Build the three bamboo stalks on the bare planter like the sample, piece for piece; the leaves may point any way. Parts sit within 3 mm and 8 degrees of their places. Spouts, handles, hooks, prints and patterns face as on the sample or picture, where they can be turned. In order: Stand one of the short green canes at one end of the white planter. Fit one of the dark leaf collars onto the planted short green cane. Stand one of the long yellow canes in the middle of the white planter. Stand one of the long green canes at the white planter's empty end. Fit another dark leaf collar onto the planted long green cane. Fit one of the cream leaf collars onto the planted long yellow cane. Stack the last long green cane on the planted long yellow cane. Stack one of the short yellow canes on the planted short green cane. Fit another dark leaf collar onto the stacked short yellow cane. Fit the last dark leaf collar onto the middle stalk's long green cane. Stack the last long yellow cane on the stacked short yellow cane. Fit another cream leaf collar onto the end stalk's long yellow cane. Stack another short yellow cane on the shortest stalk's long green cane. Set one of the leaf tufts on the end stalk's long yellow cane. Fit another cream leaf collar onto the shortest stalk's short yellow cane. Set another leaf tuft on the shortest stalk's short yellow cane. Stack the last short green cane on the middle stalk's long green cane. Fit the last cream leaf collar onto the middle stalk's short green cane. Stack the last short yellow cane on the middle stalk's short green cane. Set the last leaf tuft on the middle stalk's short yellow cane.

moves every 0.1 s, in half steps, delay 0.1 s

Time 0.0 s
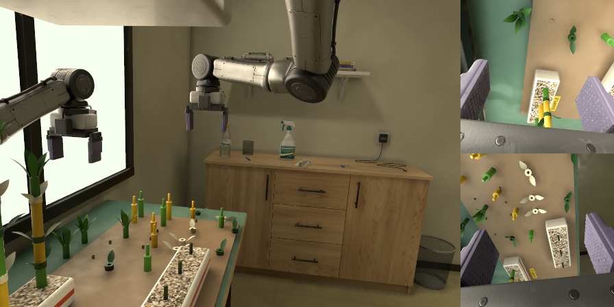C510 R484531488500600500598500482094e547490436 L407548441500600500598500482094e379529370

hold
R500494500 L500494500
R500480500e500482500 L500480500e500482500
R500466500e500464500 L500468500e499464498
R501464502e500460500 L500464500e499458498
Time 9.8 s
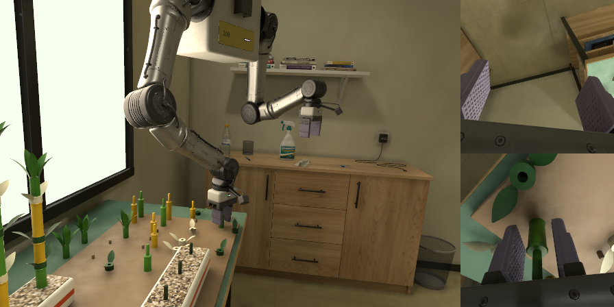C510 R498608496499600500438500422025e451514450 L582540560500600500440500420094e530522618

hold
hold
hold
hold
R499480498
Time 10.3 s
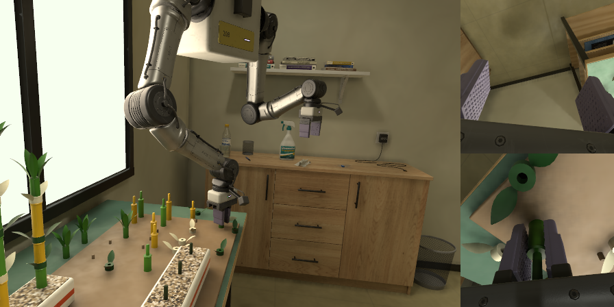C510 R498608496499600500438500422017e451514450 L582540560500600500440500420094e530522618

R498458492
R492446464500502500500
R485446435500504500500
R479454416500506500500e466448437
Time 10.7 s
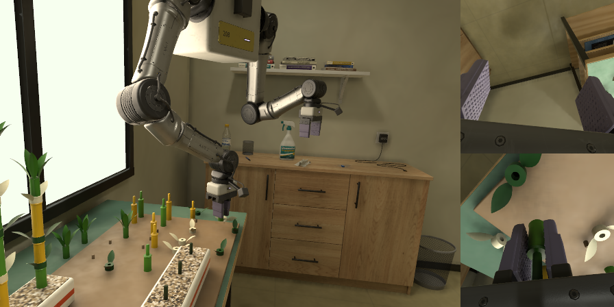C510 R497599492500600500437500422017e448511445 L582540560500600500440500420094e530522618

R478462409500508500500e467444439
R480466404500508500500e468442445
R479470402500506500500e466442450
R477472403500506500500e468442454
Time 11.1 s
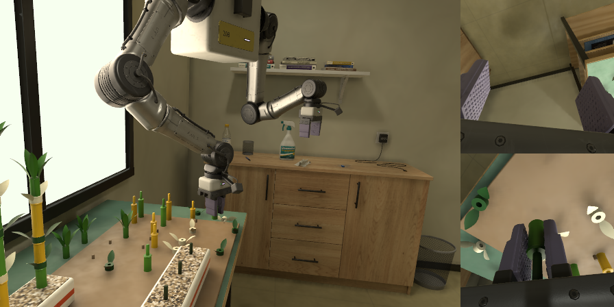C510 R493591472500600500433500426017e441499432 L582540560500600500440500420094e530522618

R477474403500506500500e471442459
R477474403500508500500e471440463
R476474401500508500500
R478474405500506500500
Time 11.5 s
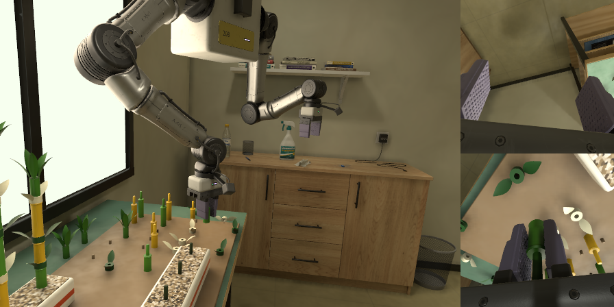C510 R488585451500600501429500429017e434486423 L582540560500600500440500420094e530522618

R479476407500506500500
R479482411500506500500
R481490419498506501500
R487506443
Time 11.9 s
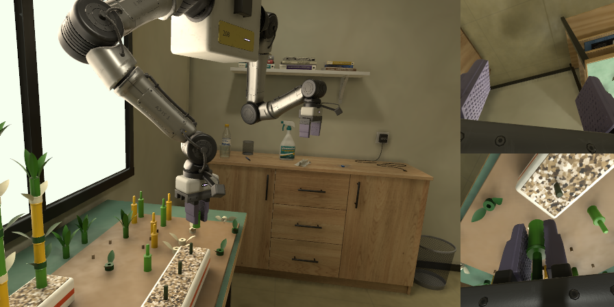C510 R483580429499600500426500433017e429474418 L582540560500600500440500420094e530522618

R493520470500502500500
R497516490
R499506498
hold
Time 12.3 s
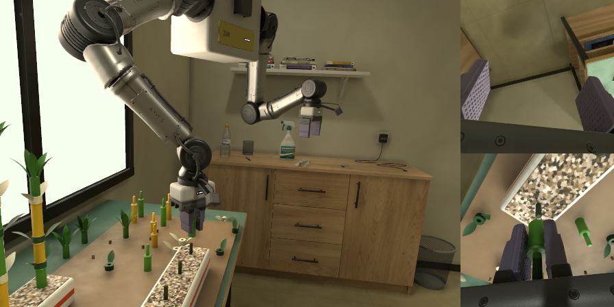C510 R482583425500600500425500434017e429475418 L582540560500600500440500420094e530522618

hold
hold
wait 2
R501512497
R500524496
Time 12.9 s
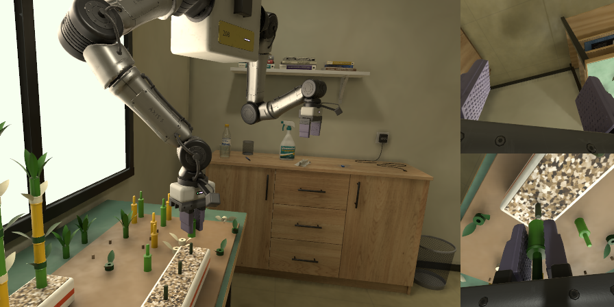C510 R482584425499600500425500434017e430475418 L582540560500600500440500420094e530522618

R499526498
R500522500
R498520501
R498522501
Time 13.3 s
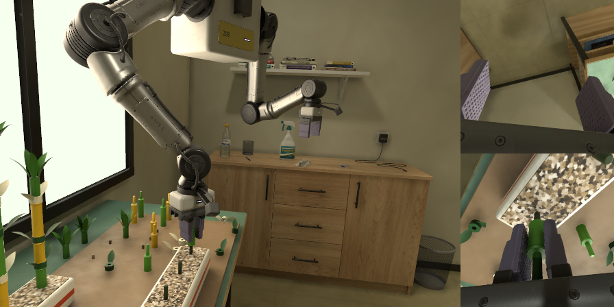C510 R482589425499600500425500434017e431479419 L582540560500600500440500420094e530522618

R499526503
R499530503e515516503
R499528503
R497526504
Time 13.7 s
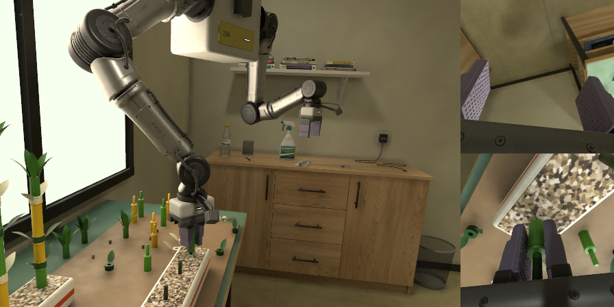C510 R482593425500600500425500434017e434481420 L582540560500600500440500420094e530522618

R497518504
hold
R497510504
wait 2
R499504503
R500500500500500500511
hold
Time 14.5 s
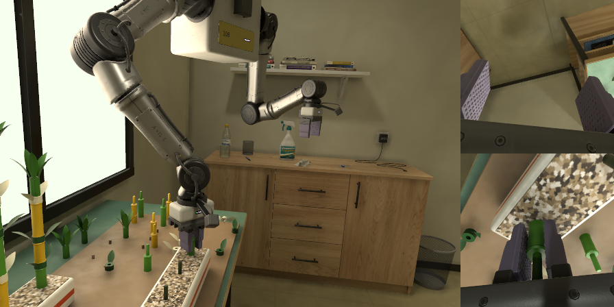C510 R482594425500600500425500434017e434482420 L582540560500600500440500420094e530522618

hold
hold
hold
hold
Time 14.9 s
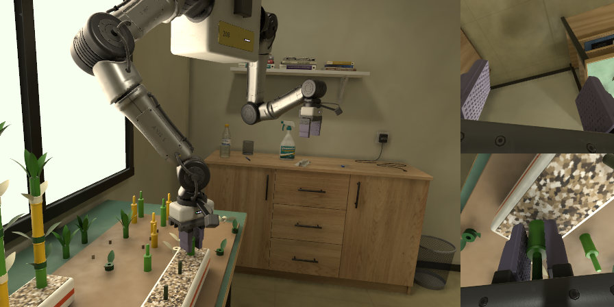C510 R482594425500600500425500434023e434482420 L582540560500600500440500420094e530522618

hold
hold
R502474499
R502448499
R503420505500502500500
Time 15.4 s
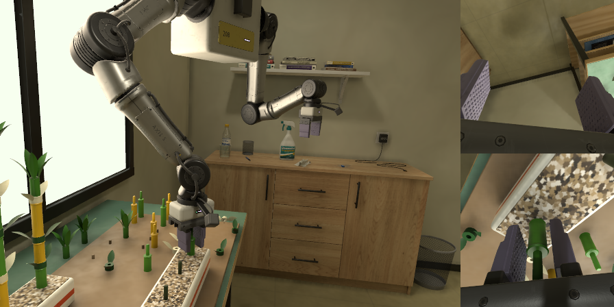C510 R482593425500600500425500434028e433481420 L582540560500600500440500420094e530522618

R509406520500506500500
R521416548500516500500
R533442573500524500504
R542482593500530500500
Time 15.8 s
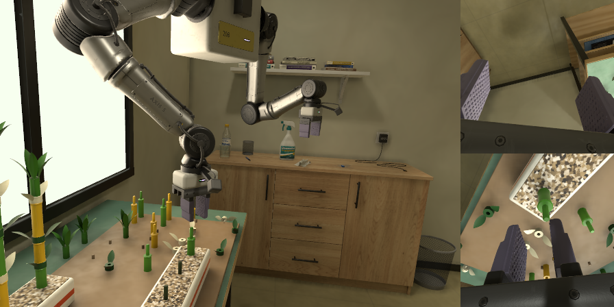C510 R485573431500600500420500440028e427472417 L581540560500600500440500420094e530522618

R546516600500532500500e534560520
R544536601502532499500e543574529
R544544597502530499500
R541548596500530500500
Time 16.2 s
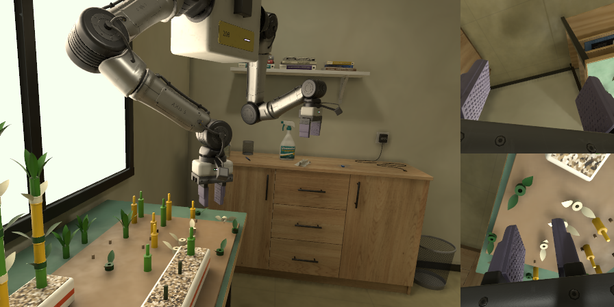C510 R494577452500600500408500460032e435486423 L582540560500600500440500420094e530522618

R543548595500530500500
R543546595500530500500
R540548590500528500500e542570564
R537548585500526500500e542562564
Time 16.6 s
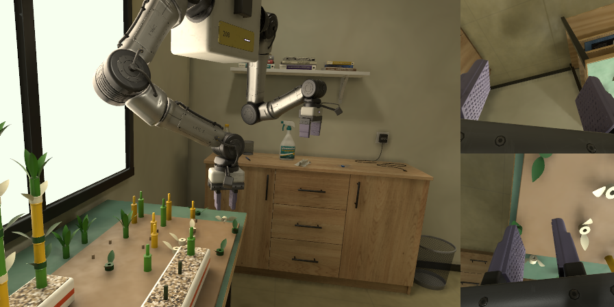C510 R503587472500600500402500481032e443503436 L582540560500600500440500420094e530522618

R532548576500524500500e535554565
R523546556499518498500e528542555
R514540534500510500500
R506524515500504500500
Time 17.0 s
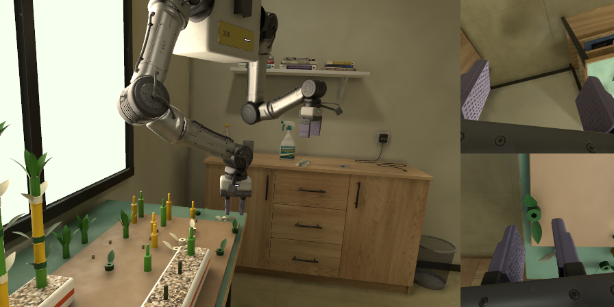C510 R509597487500600500400500496032e450512448 L582540560500600500440500420094e530522618

R502508504
hold
hold
R502516499500502500500
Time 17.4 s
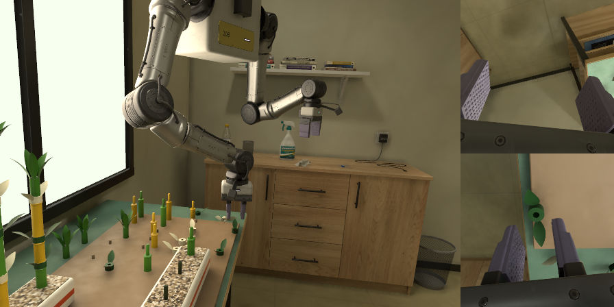C510 R509599488500600500400500498032e450513448 L582540560500600500440500420094e530522618

R502534499
R500544500
R499546498500500500468
R500540500
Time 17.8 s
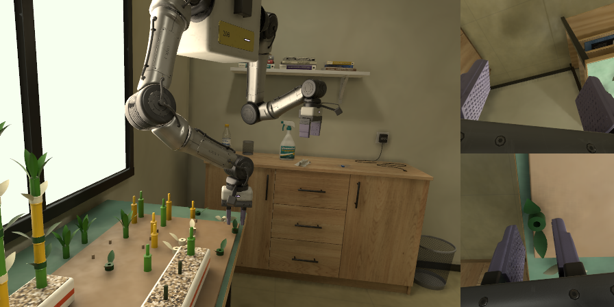C510 R510605488500600500400500498032e451515451 L582540560500600500440500420094e530522618

R502528499
R502514499
hold
hold
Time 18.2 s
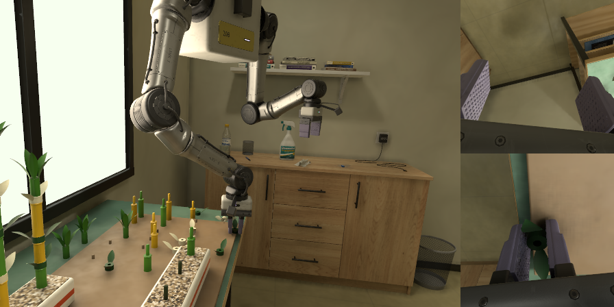C510 R510612487500600500400500498020e453516454 L582540560500600500440500420094e530522618

hold
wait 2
R499480498e497492486
R496460493e487484473
R488444470e472474456
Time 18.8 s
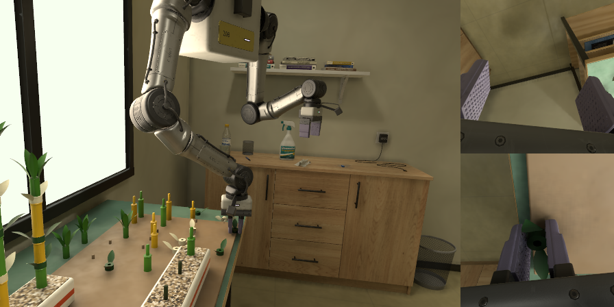C510 R510609487500600500400500498020e452515452 L582540560500600500440500420094e530522618

R476438447e460462442
R467440427e454452436
R463448420e455446438
R463452415e455442442
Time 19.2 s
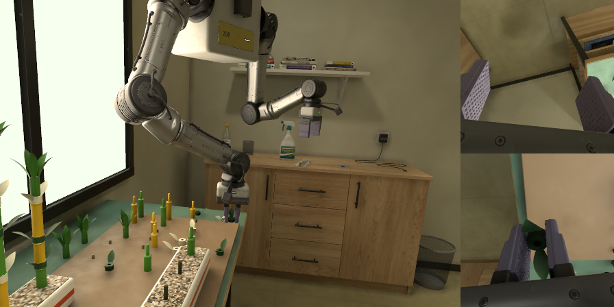C510 R504596475500600500400500498020e443505439 L582540560500600500440500420094e530522618

R462456414e457440446
R462458414500498500500e459438450
R462460414e461436453
R462458414
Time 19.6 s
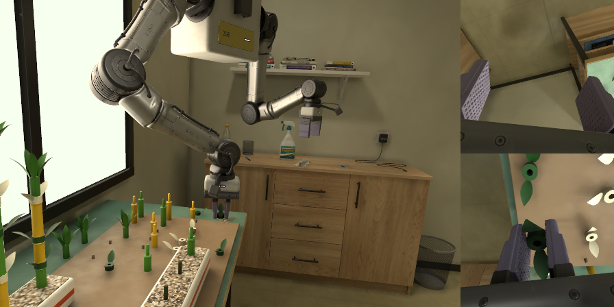C510 R496587457500600500400500498020e434492428 L582540560500600500440500420094e530522618

R462460414
R461462416
R462464418
R465468419
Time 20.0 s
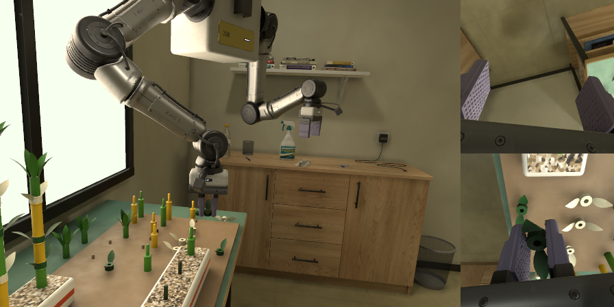C510 R488578439500600500400500498020e426478421 L582540560500600500440500420094e530522618

R467476427
R477496449
R487516473
R497516490
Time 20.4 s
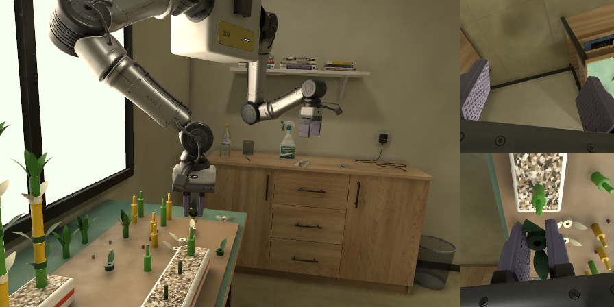C510 R482575425500600500400500498020e424473419 L581540560500600500440500420094e530522618

hold
R499500498
hold
hold
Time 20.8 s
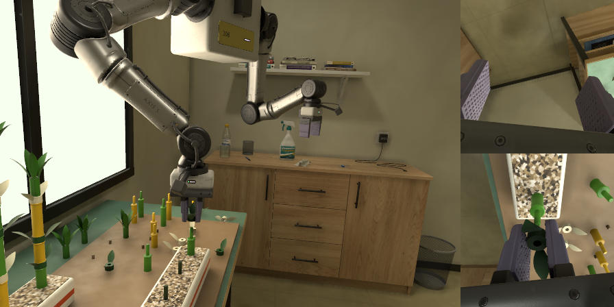C510 R482576424500600500400500498020e424473419 L582540560500600500440500420094e530522618

hold
hold
R500512500
R500524500
R501526502
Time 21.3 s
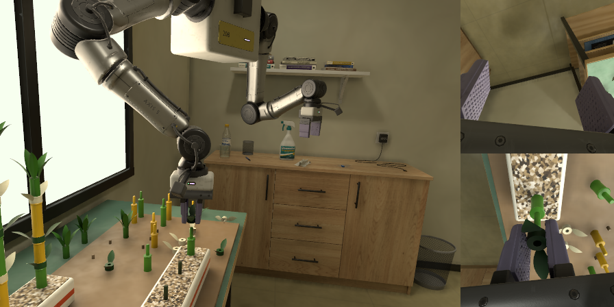C510 R482579424500600500400500498020e424475420 L582540560500600500440500420094e530522618

R498522501
R498520501e512510500
R500520500
R502520499
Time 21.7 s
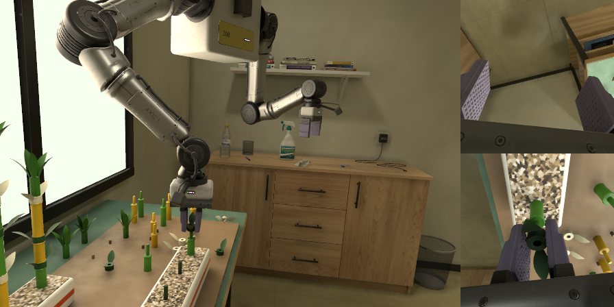C510 R482584424500600500400500498020e426477420 L582540560500600500440500420094e530522618

R500522500
R498522501
R498518501
R499510503
